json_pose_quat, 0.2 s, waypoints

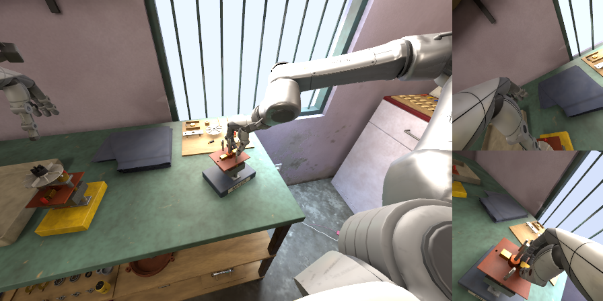R 507 -271 122, 1 9 -100, 98 18 3, 10, tips 16 38 134, 26 64 135, 7 64 135, -11 47 60. L 658 190 275, 0 0 -100, -100 0 0, 104, tips 9 10 133, 25 -112 135, 6 -113 135, -11 -113 131. Base. Head -27 41. Camera 130 -40 496, 67 -35 -65, -46 -89 0
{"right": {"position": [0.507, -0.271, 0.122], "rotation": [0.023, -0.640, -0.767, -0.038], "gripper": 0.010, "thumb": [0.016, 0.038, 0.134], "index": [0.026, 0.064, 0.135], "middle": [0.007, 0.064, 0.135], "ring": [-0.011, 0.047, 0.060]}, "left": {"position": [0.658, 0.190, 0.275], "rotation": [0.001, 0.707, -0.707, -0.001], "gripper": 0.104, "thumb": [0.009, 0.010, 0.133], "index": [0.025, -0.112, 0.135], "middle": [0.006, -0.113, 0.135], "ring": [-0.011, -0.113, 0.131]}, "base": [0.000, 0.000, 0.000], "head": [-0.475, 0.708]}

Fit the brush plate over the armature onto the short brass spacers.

{"right": {"position": [0.507, -0.271, 0.123], "rotation": [0.024, -0.643, -0.765, -0.038], "gripper": 0.011, "thumb": [0.017, 0.037, 0.134], "middle": [0.007, 0.065, 0.135], "ring": [-0.011, 0.046, 0.061]}, "left": {"position": [0.658, 0.190, 0.276]}}
